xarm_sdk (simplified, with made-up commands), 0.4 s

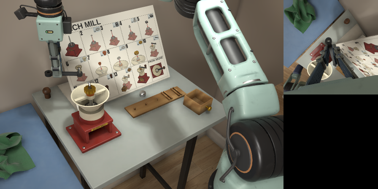R 622 -105 203, 7 -2 -100, 58 -82 6, 13. Base. Camera 82 413 679, 34 -71 -62, -88 -47 5
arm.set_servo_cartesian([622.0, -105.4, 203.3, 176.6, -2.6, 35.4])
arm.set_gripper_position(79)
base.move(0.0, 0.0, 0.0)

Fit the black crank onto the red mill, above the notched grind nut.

arm.set_servo_cartesian([538.2, -114.4, 244.4, 180.3, -0.3, 60.6])
arm.set_gripper_position(44)
